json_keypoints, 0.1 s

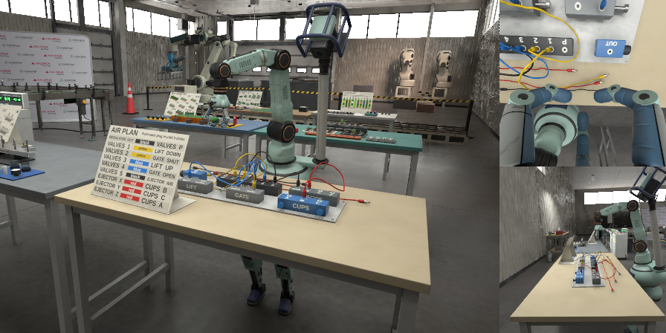R 348 -168 264, 0 0 -100, -47 -88 0, 36, tips 0 -26 133, 22 13 133, -23 13 133. Base. Camera 1787 631 510, -88 -39 -25, -41 91 3
{"arm": {"points": [348.1, -167.7, 384.3, 361.4, -143.0, 264.3, 334.8, -192.6, 264.3], "thumb": [0.0, -26.0, 132.7], "index": [22.5, 13.3, 132.9], "middle": [-22.7, 13.3, 133.0]}, "base": [0.0, 0.0, 0.000]}

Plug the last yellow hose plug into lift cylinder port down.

{"arm": {"points": [338.4, -189.6, 379.4, 344.0, -161.7, 259.3, 332.9, -217.7, 259.4], "thumb": [0.0, -26.1, 132.7], "index": [22.6, 13.5, 132.8], "middle": [-22.9, 13.5, 132.9]}}
